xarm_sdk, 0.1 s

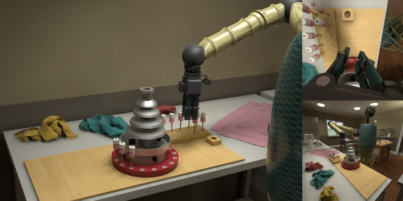R 584 -256 174, 0 1 -100, -69 73 1, 27. Base. Camera -52 1019 715, 51 -79 -33, -84 -55 3
arm.set_servo_cartesian([583.5, -255.6, 174.1, 179.7, 0.1, -136.6])
arm.set_gripper_position(203)
base.move(0.0, 0.0, 0.0)

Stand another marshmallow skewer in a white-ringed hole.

arm.set_servo_cartesian([604.8, -307.1, 167.7, 179.6, 0.2, -129.1])
